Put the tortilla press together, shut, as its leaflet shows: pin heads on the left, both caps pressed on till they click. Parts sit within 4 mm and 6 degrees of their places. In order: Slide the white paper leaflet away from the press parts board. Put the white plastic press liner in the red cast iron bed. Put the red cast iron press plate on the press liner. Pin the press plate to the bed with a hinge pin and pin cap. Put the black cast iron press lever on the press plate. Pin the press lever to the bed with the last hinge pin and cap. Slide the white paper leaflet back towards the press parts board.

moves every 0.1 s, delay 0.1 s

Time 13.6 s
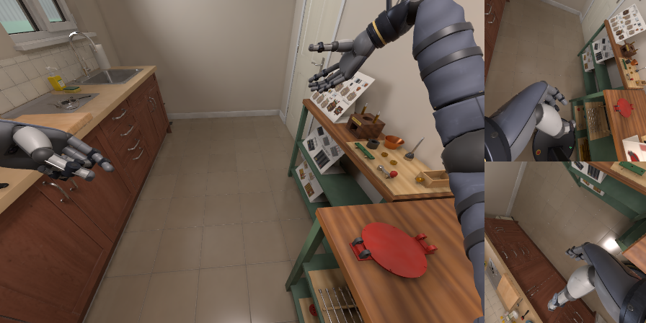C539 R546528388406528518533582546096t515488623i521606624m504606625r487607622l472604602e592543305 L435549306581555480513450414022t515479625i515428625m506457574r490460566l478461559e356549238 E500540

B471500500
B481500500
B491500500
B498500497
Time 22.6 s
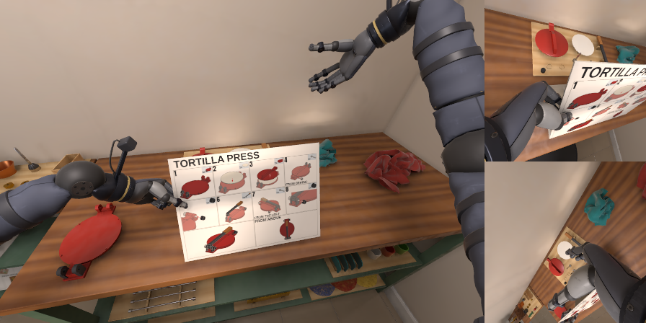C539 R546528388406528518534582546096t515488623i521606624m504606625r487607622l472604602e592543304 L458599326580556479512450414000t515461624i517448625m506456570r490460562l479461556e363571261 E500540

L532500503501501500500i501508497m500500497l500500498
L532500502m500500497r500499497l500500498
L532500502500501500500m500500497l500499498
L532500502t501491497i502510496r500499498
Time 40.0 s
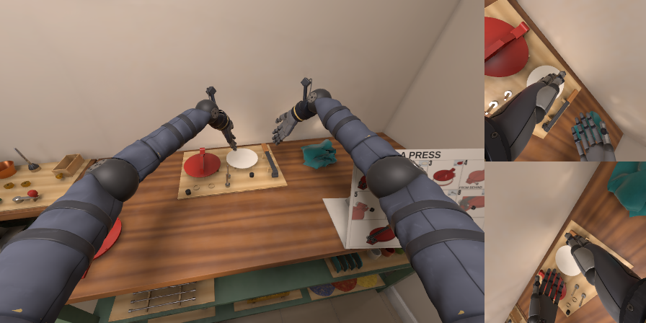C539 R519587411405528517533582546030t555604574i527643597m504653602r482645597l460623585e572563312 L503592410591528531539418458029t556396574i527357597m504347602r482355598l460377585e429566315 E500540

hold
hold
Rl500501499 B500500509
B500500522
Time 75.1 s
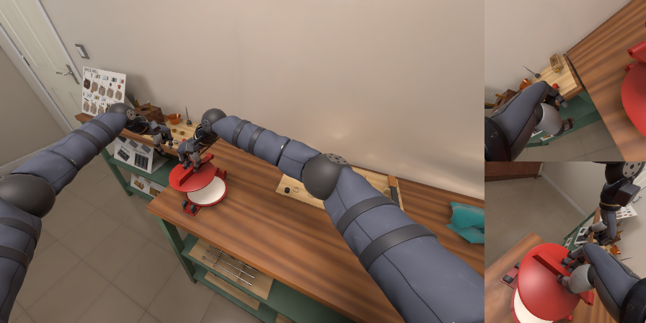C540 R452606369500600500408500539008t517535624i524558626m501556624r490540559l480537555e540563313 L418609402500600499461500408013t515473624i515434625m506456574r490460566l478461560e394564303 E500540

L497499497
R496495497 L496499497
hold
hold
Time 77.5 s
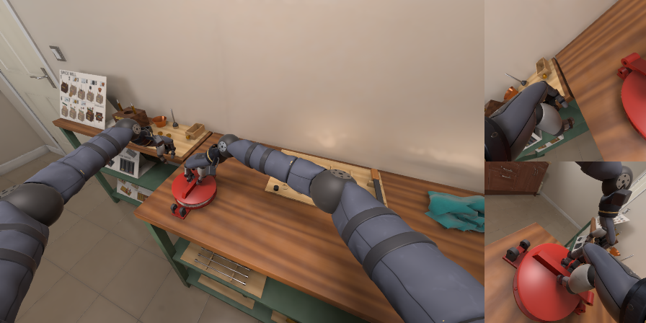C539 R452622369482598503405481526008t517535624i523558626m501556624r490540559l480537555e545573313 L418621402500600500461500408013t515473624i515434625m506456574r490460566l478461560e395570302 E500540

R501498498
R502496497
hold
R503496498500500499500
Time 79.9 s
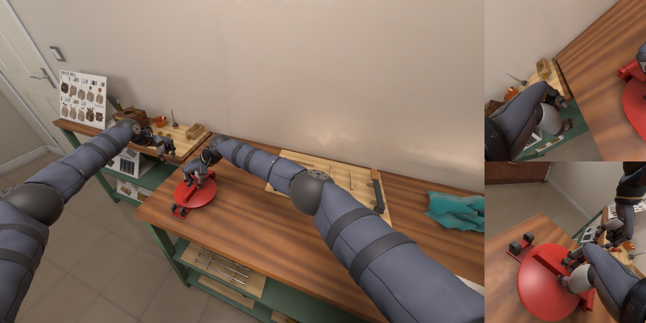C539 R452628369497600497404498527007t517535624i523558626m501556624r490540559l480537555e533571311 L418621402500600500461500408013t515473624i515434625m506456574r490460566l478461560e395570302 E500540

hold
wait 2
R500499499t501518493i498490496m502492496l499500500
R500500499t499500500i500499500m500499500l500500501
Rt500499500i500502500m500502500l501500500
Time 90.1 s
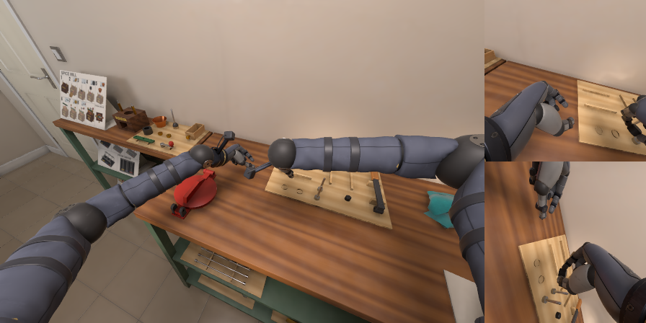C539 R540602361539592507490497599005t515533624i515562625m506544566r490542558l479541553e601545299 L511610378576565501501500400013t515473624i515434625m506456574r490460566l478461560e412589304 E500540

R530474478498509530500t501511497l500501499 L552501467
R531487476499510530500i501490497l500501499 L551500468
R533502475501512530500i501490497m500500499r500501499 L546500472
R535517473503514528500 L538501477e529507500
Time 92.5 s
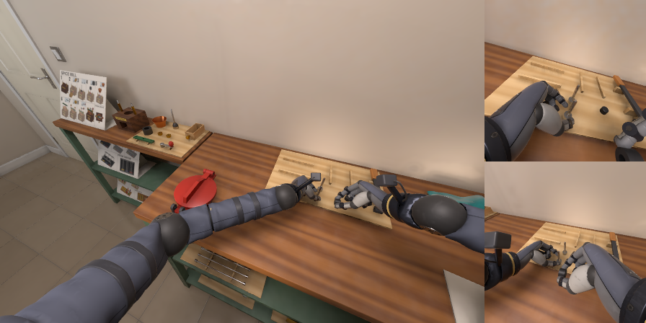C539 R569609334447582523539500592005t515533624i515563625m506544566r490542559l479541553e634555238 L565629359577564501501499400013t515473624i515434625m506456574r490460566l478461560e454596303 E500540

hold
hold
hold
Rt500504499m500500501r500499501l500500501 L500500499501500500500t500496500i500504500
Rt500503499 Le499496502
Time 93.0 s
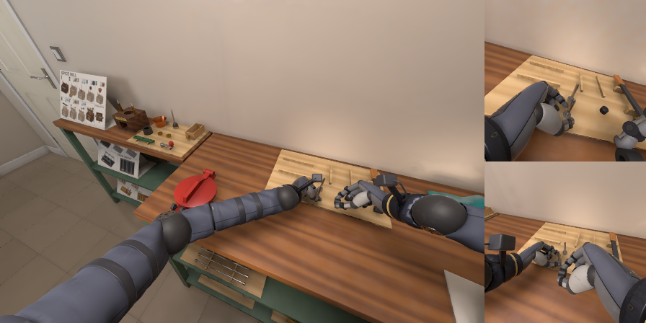C539 R569609334447582523539500592005t515533624i515563625m506544566r490542559l479541553e634555238 L566630358577564501501500400013t515473624i515434625m506456574r490460566l478461560e454596303 E500540

Rl500499501 Li500504500
Rm500500501 Lt500497500i500504500
Rt500504499 Lt500497500i500504500
Lt500497500i500504500
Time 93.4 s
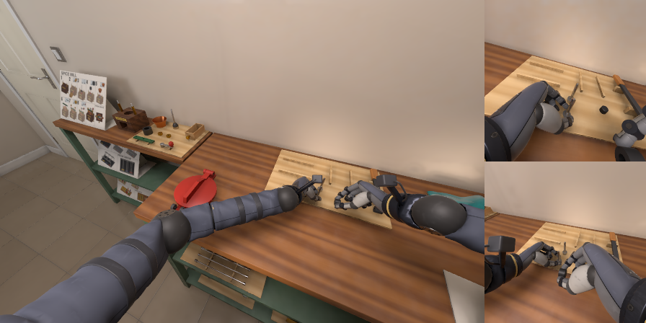C539 R569610334447582523539500592006t515533624i515563625m506544567r490541560l478540554e634555238 L566630358577564501501501400005t515468624i516440625m506456574r490460566l478461560e454595304 E500540

Lt500497500i501505500
Lt500497500i501505500
Lt500497500i501505500
Lt500496500
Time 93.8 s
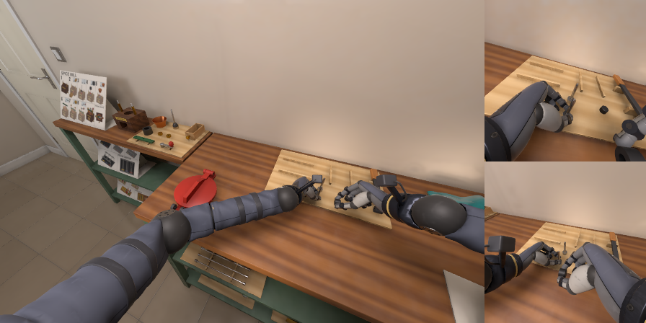C539 R569610334447582523539500592006t515533624i515563625m506544567r490541560l478540554e634555238 L566630358577564501501500400000t515465624i516444626m506456574r490460566l478461560e454595304 E500540

Lt500498500i500503499
Lt501494498i501507497m500500498r500500497l501500498
Lm500500497
Lt500492498i501508498m500500497r500500497l501500497
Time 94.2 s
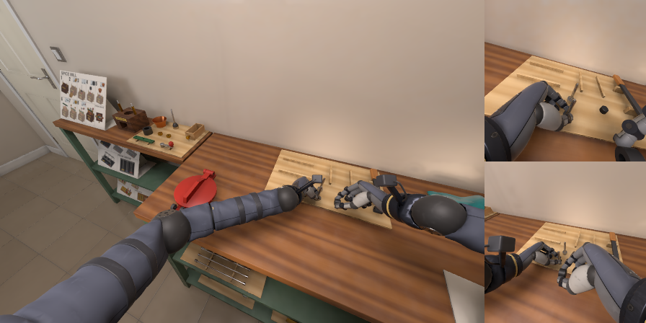C539 R569610334447582523539500592006t515533624i515563625m506544567r490541560l478540554e634555238 L566630358577564501501500400000t515465624i516446625m506456572r490460564l479461558e454595304 E500540

Lm500500497r500500497l501500497
L500499500m500500497r500500497
L499496500m500500497r500500497l500500498
R500497500 L500492500t501492497m500500497r500500497l500500498
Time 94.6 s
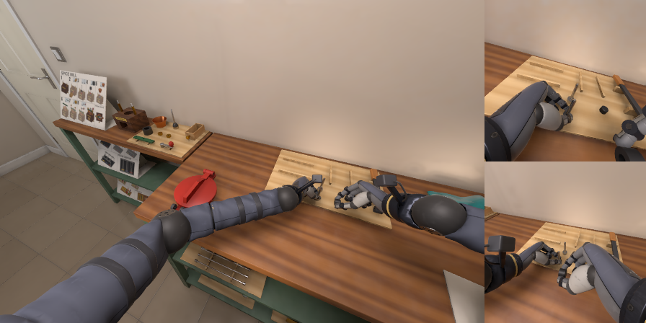C539 R569610334447582523539500592006t515533624i515563625m506544567r490541560l478540554e634555238 L566629358577564501501500400000t514464625i516446626m506456569r490460561l479461555e454595304 E500540

R498482500 L500487500
R495465500 L499481500m500500497r500499498l500499498
R492451500 L494472501500501502500
R491443499 L487468503500501505500e488477514
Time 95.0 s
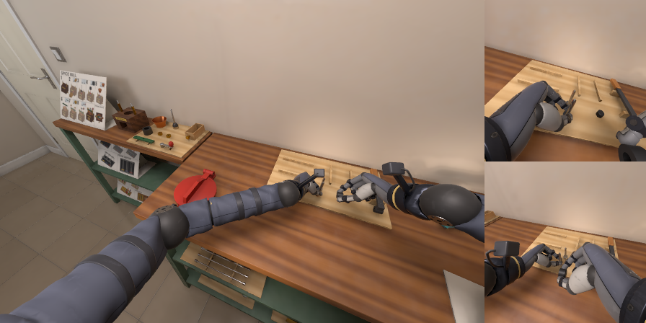C539 R568596335447582523539500592006t515533624i515563625m506544568r490541560l478540554e633553237 L565621359576565501501501400000t515464624i516446626m506456565r490459558l479460553e452591307 E500540

R490440499 L471475510501503511500t501493498m500499499r499499499l500499499e478470517
R489439500t501505499i501495499 L454487516502505517500e469467517
R483441501 L445493519502506520500e466467514
R474447501t501506498i501494498m500501499r500501499l500501499 L443495520502506522500e469467510
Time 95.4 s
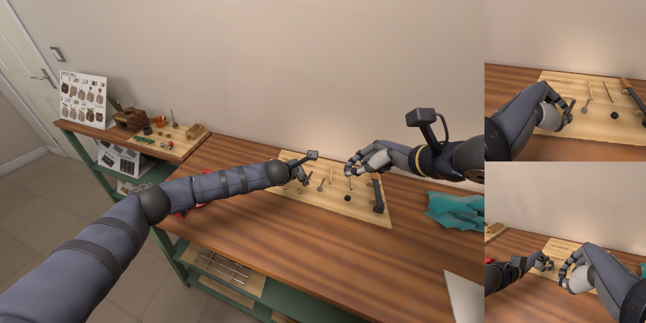C539 R562569334447582523539500592005t515533624i516563625m506544568r490541560l478540554e633551244 L547614365559580499495503400000t515464624i516446626m506455564r490459557l478459552e440577313 E500540

R459465500t500507498i501493498m500501498 L443495520502506522500e473470507
R446484500r499501498l500501498e484483553 L443496519502506522500e474473504
R438495500m500500498e477481558 L443497519502506522500e478475503
R437499500t500506499i500494499e470482559 L444497520502506521500e479477501
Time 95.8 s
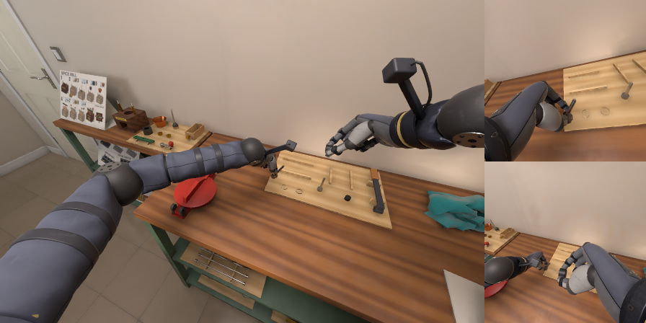C539 R540559334447582523539500592005t515533624i516563625m507545566r490542558l478541553e626544267 L520613373529596499484503401000t515464624i516446626m506455564r490459557l478459552e428565316 E500540

R438505500t501505499i500495499e464486557 L444497519502506521500e482479499
R443513500t501506499i500494499m500500501l501500501e461491552 L444496519503506522500e484481499
R458532499t501504499i501496499r500500501e470505537 L445497518503506522500e486483497
R475551499m500500502e482519523 L445498518502506521500e486486499
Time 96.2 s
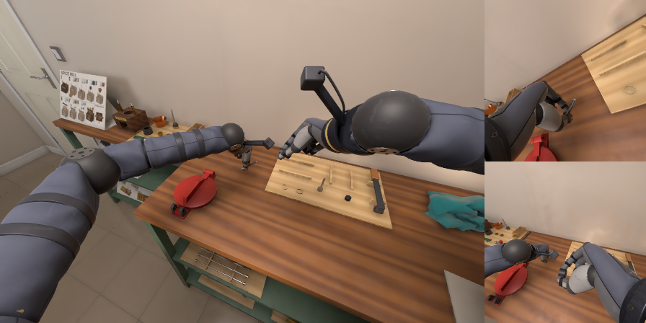C539 R518564335447582523539500592005t515533624i515563626m507544565r489542558l478541553e614540285 L498612381501600501476501403000t515464624i516446626m506455564r490459557l478459552e422559315 E500540

R487560500m500500502r500499502l500499501e490529514 L446498518502506521500e487488498
R491561500e493533510 L446498518503506522500e489488497
R492559499e493533508 L445499518503505522500e490490498
R491555499e492532506 L445498518502505521500e491493496
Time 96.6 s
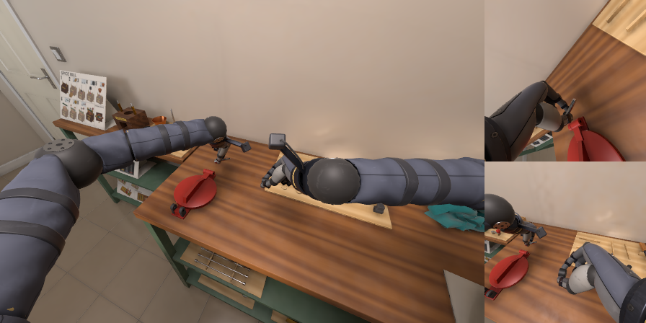C539 R512590335447582522539500592006t515533624i516563626m507544567r490541560l478540554e608551293 L472611390469595507467496406000t515464624i516446626m506455564r490459557l478459552e416553314 E500540

R493546499t500505499i500495499e493528504 L446498518502506520500e491494497
R495536499t500504499l501500501e494522502 L450499516503505519500e492495496
R498520499 L458500513503504517500
R500506500t501504499 L468499510502503513500
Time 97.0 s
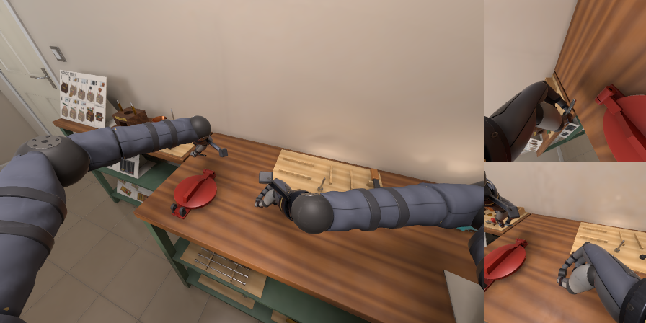C539 R509609334447582522539500592006t515533625i515563626m507544567r490541560l478540555e605564295 L446611398441580514462488408000t515464624i516446626m506455564r490459557l478459552e411550312 E500540

R500500500m500500501 L482499505501502507500
hold
hold
L501500500
L501502500
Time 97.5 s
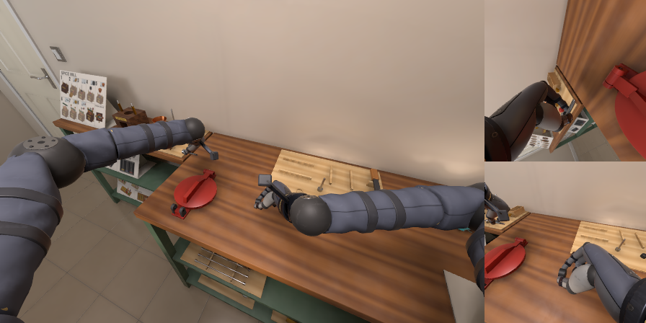C539 R509609335447582522539500592006t515533625i515563626m507544568r490541560l479540555e605564295 L441610400437576516461487409000t515464624i516446626m506455564r490459557l478459552e410550312 E500540

L499515501
L498529502499500500500
L499536502
L501534501e508515502
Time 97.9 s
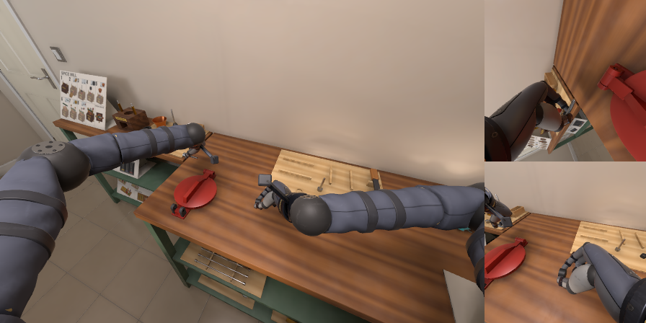C539 R509609335447582522539500592006t515533625i515563626m507544568r490541560l479540555e605564295 L441619401437576515461486409000t515464624i516446626m506455564r490459557l478459552e412556313 E500540

L502527499
L504519498
L503513498
L501506499
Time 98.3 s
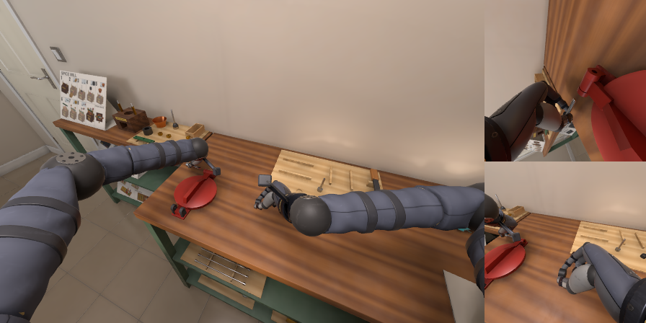C539 R509609335447582522539500592006t515533625i515563626m507544568r490541560l479540555e604564295 L442630400437576515461486409000t515464624i516446626m506455564r490459557l478459552e415561313 E500540

L501503499
L501501499500501500500
hold
hold
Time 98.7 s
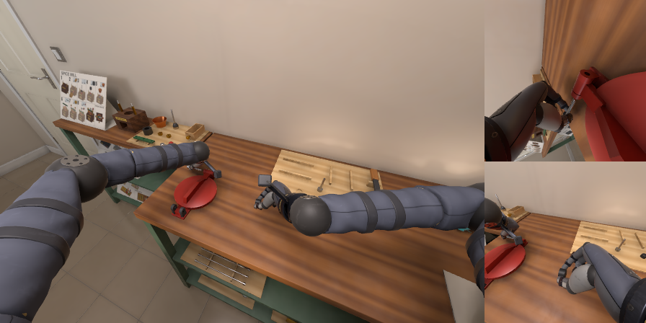C539 R509609335447582522539500592006t515533625i515563626m507544568r490541560l479540555e604564295 L442632400437576516461486409000t515464624i516446626m506455564r490459557l478459552e415562313 E500540

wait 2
L500499500500499500500
L502499499
Rt499504499 L504500499501499501500
L505500498
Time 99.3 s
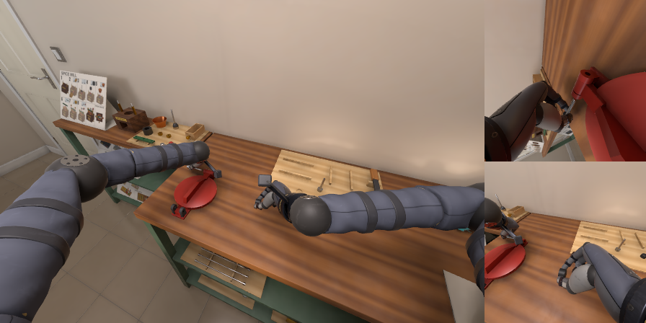C539 R509609335447582522539500592006t515533625i515563626m507544568r490541560l479540555e605564295 L442632400437576515461486409000t515464624i516446626m506455564r490459557l478459552e415562313 E500540

L505500497
L506499498
L506499498
L505500498
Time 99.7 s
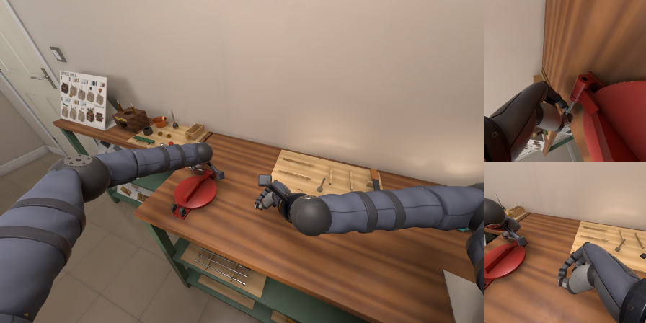C539 R509609335447582522539500592006t514533625i515563626m507544568r490541560l479540555e605564295 L445631399436575515462486409000t515464624i516446626m506455564r490459557l478459552e417562314 E500540

L505500498
L505500497
L505500497
L505499498
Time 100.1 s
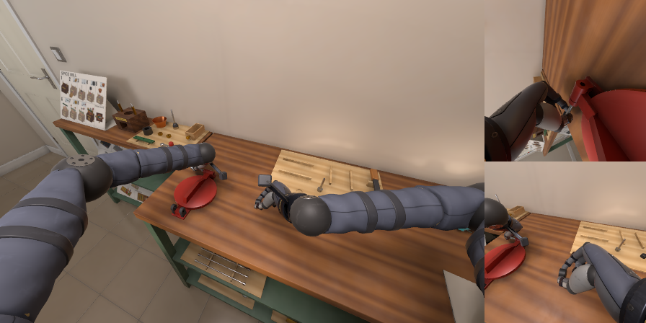C539 R509609335447582522539500592006t514533625i515563626m507544568r490541560l479540555e604564295 L447632398436575516462486409000t515464624i516446626m506455564r490459557l478459552e417562314 E500540

L505499498
L505500498
L505500498
L505500498
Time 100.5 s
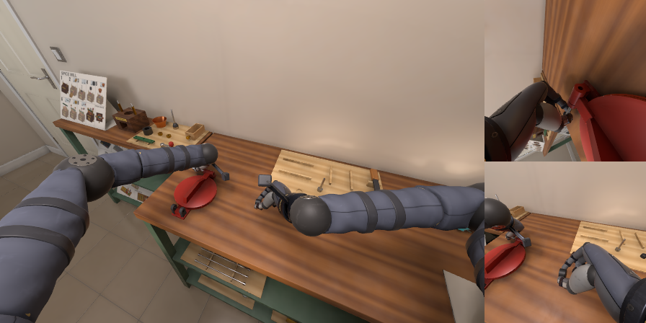C539 R509609335447582522539500592006t514533625i515563626m507544568r490541560l479540555e604564295 L449632397436575515462486409000t515464624i516446626m506455564r490459557l478459552e418562314 E500540

L506499498
Rt502504499 L506499497
L504500498
L502500499
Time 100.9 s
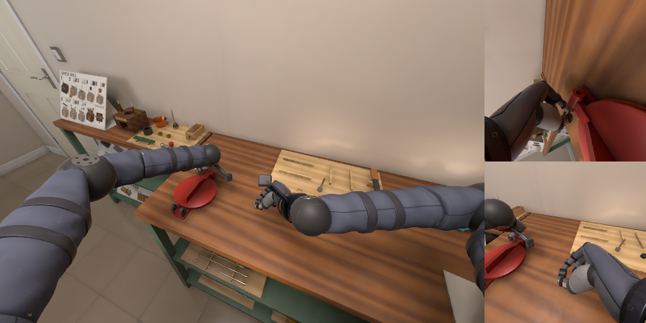C539 R509609335447582522539500592006t515533625i515563626m507544568r490541560l479540555e604564295 L452631396436575515462486409000t515464624i516446626m506455564r490459557l478459552e419562314 E500540

hold
hold
hold
Rt499504499 Lt501496499i501504498
Lt501500500i500501500
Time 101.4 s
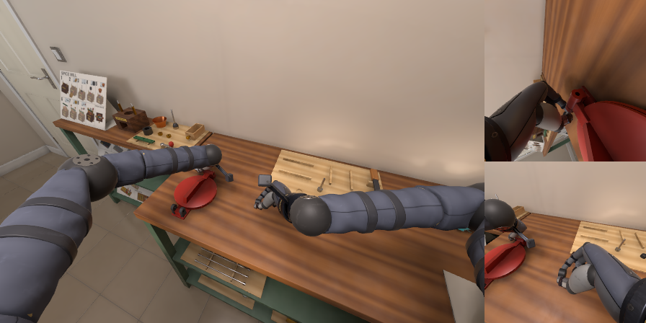C539 R509609335447582522539500592006t516533625i515563626m507544568r490541560l479540555e604564295 L452632396436575515462486409000t515464624i516446626m506455564r490459557l478459552e419562314 E500540

Lt500502500i500498500
Lt500503500i500497500
Lt500504500i500496500
Lt500507500i499490500m500500502r500500502l500500502
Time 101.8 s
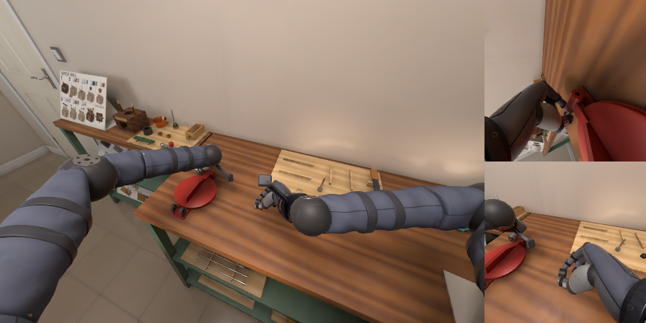C539 R509609335447582522539500592006t514533625i515563626m507544568r490541560l479540555e604564295 L452632396436575515462486409002t515466624i516444626m506455564r490459557l478459552e419562314 E500540

Lt500510500i499487500m500501505r500502503l500501504
Lt500507500m500500504r500501506
Lm500501506l500500503
Lm500500505r500500504l501501503
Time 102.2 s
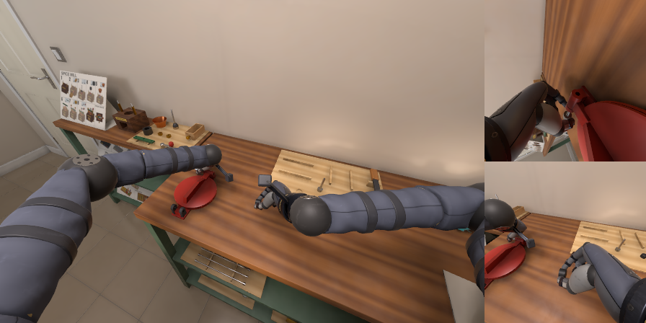C539 R509609335447582522539500592006t514533625i515563626m507544568r490541560l479540555e604564295 L452632396436575515462486409017t515476624i515431626m506456569r490460562l478460556e419562314 E500540

Lm500501504l501501503
Lm500500502r500500502
L497499501499500497500m500500501
L492499503499500492500m500500501r500500501
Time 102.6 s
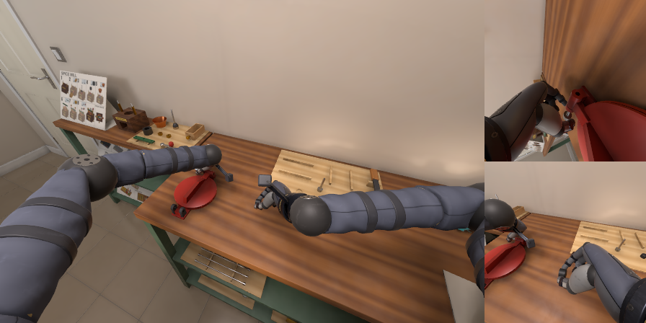C539 R509609335447582522539500592006t514533625i515563626m507544568r490541560l479540555e604564295 L452632396436575515462486409018t515476624i515430626m506457573r490460565l479461559e419562314 E500540

L485498504499500488500e478497494
L481498505498501484500e473496491
L481498506498501482500
L484499504498501482500
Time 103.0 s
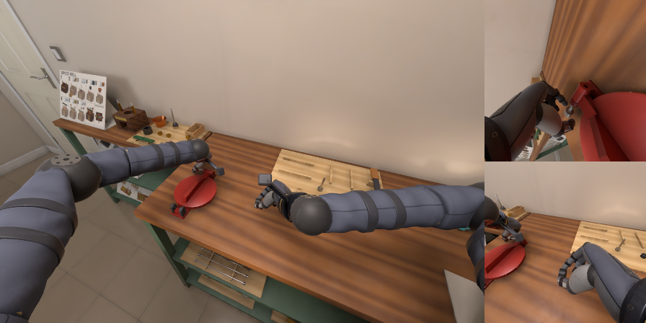C539 R509609335447582522539500592006t514533625i515563626m507544568r490541560l479540555e605564295 L446631398453587514459492409018t515476624i515430626m506457574r490460566l479461559e408561311 E500540

L490500502498501486500
L496498502
L499499501500500498500
L501500500
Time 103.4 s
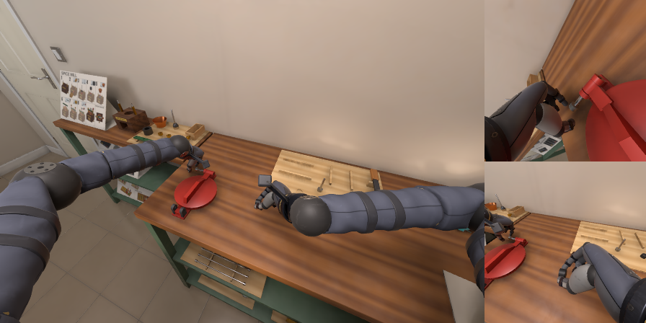C539 R509610335447582522539500592006t514533625i515563626m507544568r490541560l479540555e605564295 L443631399467594512457496410018t515476624i515430626m506457574r490460566l479461559e404563309 E500540

hold
R496502507t501505499 L499498498499500496500t500495500i500507500
R488507521500500501500 L497496497498501489500
R482511532500500502500m500500499l500500499 L495496497498502484500t500495500i500507499
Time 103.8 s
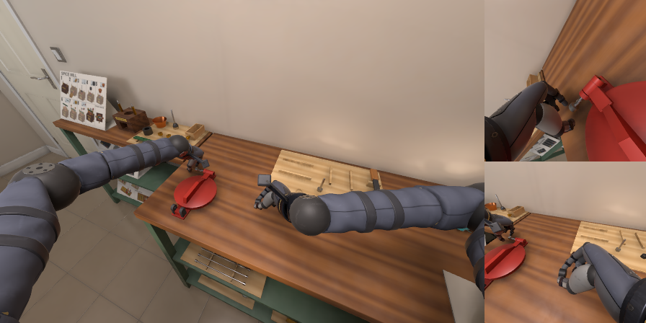C539 R507610337447582522539500592006t515533625i515563626m507544568r490541560l479540555e602566297 L443631399473596511457498410015t515474624i515433626m506457574r490460566l479461559e401563307 E500540

R478513538501500502500t501506498i501494498e478506515 L494499499498501481500t500496500i500507499
R477514540501501502500t501507498i501493498r500501499l500501499e475506516 L496500500498501481500t500496500i500506500
R478513540501501502500t501508498i501492498m500500498r500501498l500501498e473507515 L498500500498501481500t500496500
R478513540501500502500t501509497i501491497m500500497r500501497 L501499499498501481500t500496500i501505500
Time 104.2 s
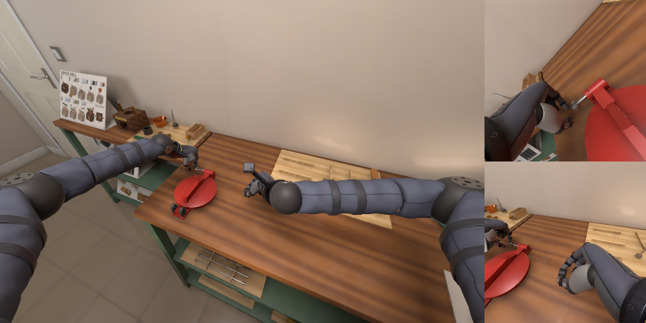C539 R498616354445580523539501592005t515533624i515563625m507544567r490542560l478541554e592568304 L442630398500600508456507411005t515469624i516441626m506457574r490460566l479461559e395567303 E500540

R478514541501500502500t501510497i502490497l500501498 L503501497497501482500t500496500i501506500
R478514541501501502500t501511496i502489496m500501498r500501498e470510511 L505502497497501482500t500495500i501506500
R478514540501501502500i502489497m500501498e468507511 L505502497498501481500t500495500i501505499
R476515536t501511497r500501499l501500499e466509509 L505502497498501481500t500495500
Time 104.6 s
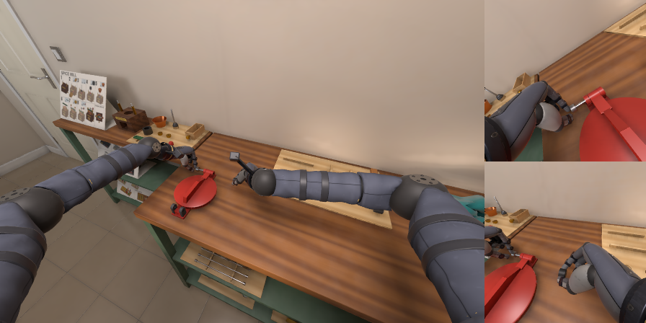C539 R489621370443578524539501592005t515533624i516562625m507544564r490542557l478542552e582571308 L444630397524597504457515411000t515465624i516446626m506457574r490460566l479461559e394573301 E500540

R474517529501500501500e464511507 L504503496497501481500t500495500
R475517521e466510505 L506503496498501484500t500495500i500501500
R479514513e472508503 L507502496499501490500t500496498i500504499
R485510506e481506501 L507500497499500494500t500495498i500506498m500500498r500499498l500500499
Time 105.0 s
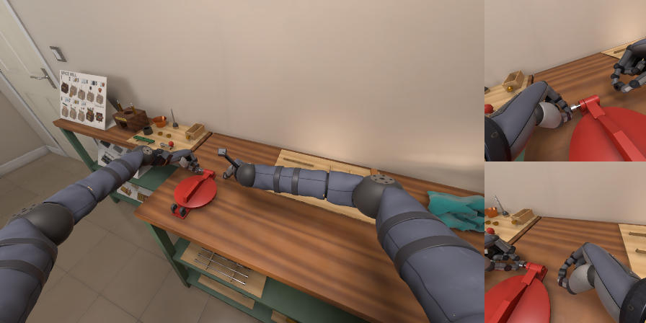C539 R479628383441577524539501592005t515534624i516562625m507545563r490543556l478542551e567575311 L448631396550587500461523411000t515460625i517447626m506457574r490460566l479461559e396582299 E500540

R492506503t501509497i501491497 L506500497m500500497r500500497l500500497
R496503501t501508498i501492498 L504500498m500500497
Rt501505499i500496499m500500501l500500501 Li501505499m500500497r500500497
Rm500499502r500499501 Lm500500497r500499498l501499498
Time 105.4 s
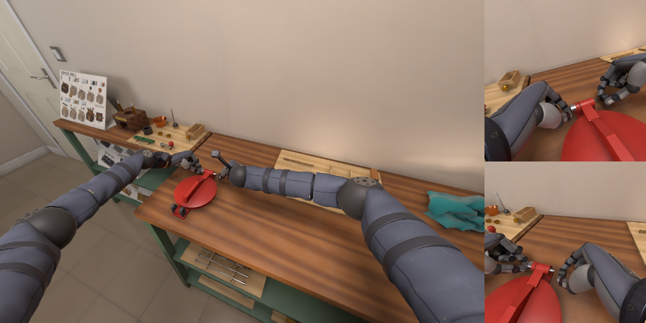C539 R474631386441577525539501592006t515533624i516562625m507545563r490543556l478542551e561577312 L450631395554584500462524411000t515460624i517449625m506457571r490460563l478461556e396584298 E500540

Rm500499503r500499502l501499502
Rr500499502l501499502 Lr500499499
R500500500501500500500
R498500501501501501500
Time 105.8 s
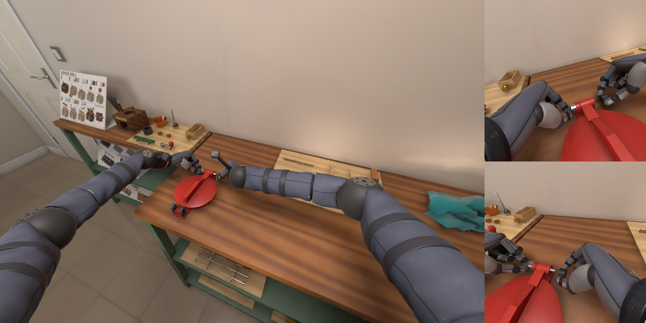C539 R474631386441577525540500592005t515533624i515563626m507544565r490542558l479541553e561577312 L450631395554584500462524411000t515460624i517449626m507457569r490459561l479460555e396584298 E500540

R496500501501501501500 Lt501496499i501504499
R495500502
R495500502
R496500502 Lt500496498
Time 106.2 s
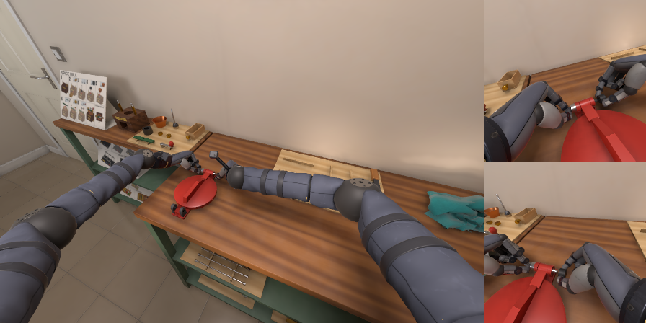C539 R472631387441576526540500592005t515533625i515563626m507544566r490542559l479541553e558578312 L450631395554584500462524410000t515460625i517449626m507457569r490459561l479460555e396584298 E500540

R496499501
R496499501
R496499501
R497500501
